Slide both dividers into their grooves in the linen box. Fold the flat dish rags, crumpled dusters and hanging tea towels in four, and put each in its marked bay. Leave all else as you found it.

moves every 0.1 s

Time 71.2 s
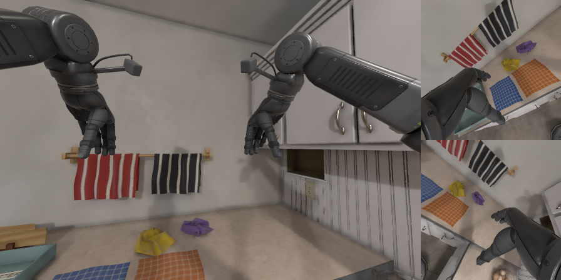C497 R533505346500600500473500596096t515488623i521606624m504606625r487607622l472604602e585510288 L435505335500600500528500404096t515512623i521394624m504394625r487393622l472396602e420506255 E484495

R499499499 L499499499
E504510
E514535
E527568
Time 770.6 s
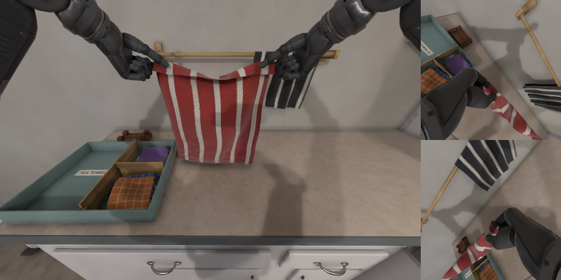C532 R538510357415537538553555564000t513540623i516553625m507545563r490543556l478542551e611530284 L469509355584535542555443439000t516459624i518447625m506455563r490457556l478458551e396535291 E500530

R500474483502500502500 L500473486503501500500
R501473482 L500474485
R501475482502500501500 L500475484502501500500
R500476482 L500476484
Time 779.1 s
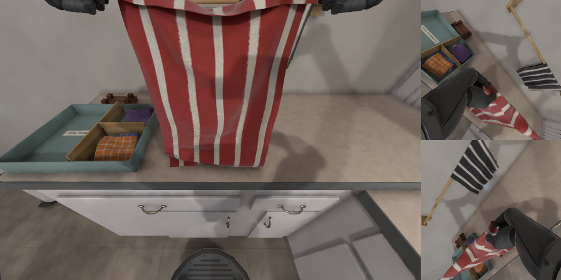C544 R537499332416534542554552566000t513540623i516553625m507545563r490543556l478542551e617523276 L468499332584534543555449434000t516459624i518447625m506455563r490457556l478458551e389526283 E500542

R500512522 L499512522
R500512521 L500513521
R500512521 L500513521e499508503
R500513521 L500512521499500499500
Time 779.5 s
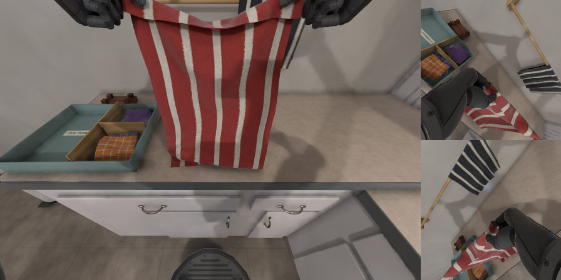C544 R536503339416534542554552566000t513540623i516553625m507545563r490543556l478542551e617525278 L468503339584534543555449434000t516459624i518447625m506455563r490457556l478458551e389530285 E500542

R500513520499501500500 L499512520
R500513519 L500513519499500500500
R500514519499500500500 L500514519499500500500
R500515519 L500515519
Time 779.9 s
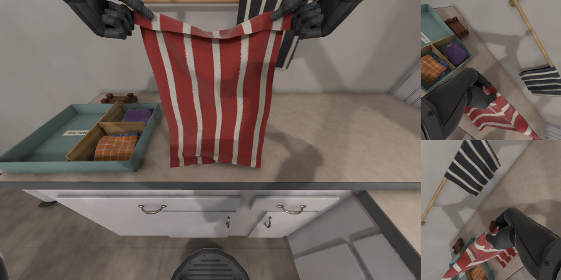C544 R536509348416535542555553565000t513540623i516553625m507545563r490543556l478542551e616528281 L468509348584534542554447435000t516459624i518447625m506455563r490457556l478458551e390533287 E500542

R500515519499500500500 L500515519499500500500
R500515518 L500515518
R500515517499501500500 L500515518499499500500
R500516517 L500516517499499500500
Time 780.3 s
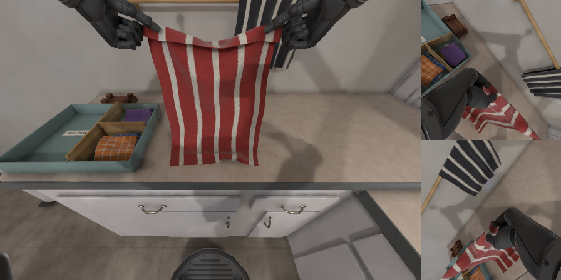C544 R537515355416535542555553565000t513540623i516553625m507545563r490543556l478542551e615531283 L468514355584535542554446435000t516459624i518447625m506455563r490457556l478458551e390536289 E500542

R500516516499500501500e499505504 L500517516499500500500
R500517517498500500500 L500516516499500500500
R500516516 L499516516499500500500
R500517516499500500500 L500516516499500500500
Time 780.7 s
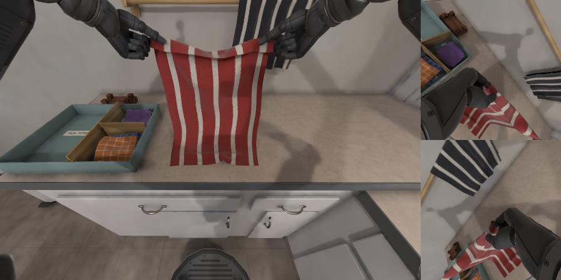C544 R536522362416536541555555563000t513540623i516553625m507545563r490543556l478542551e614534285 L468522362584536541555445437000t516459624i518447625m506455563r490457556l478458551e391540291 E500542

R500517516499500500500 L499518516499500500500
R501517516499500500500 L500517516499500500500
R500517516499500500500 L500518516498500500500
R500517515 L500517515e502506503
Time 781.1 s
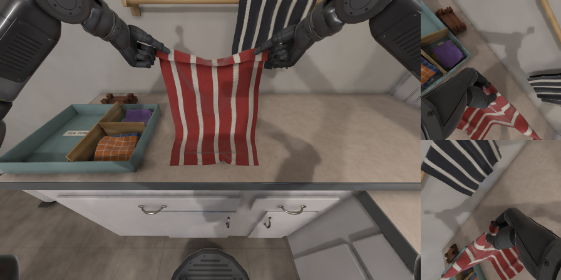C544 R537530369416537540555556562000t513540623i516553625m507545563r490543556l478542551e613537288 L468530369584537540554444437000t516459624i518447625m506455563r490457556l478458551e392543293 E500542

R500517515498500500500 L500518515
R500518515 L500518515499500500500
R500518515 L500517515498500500500
R500519515499501500500 L500518515
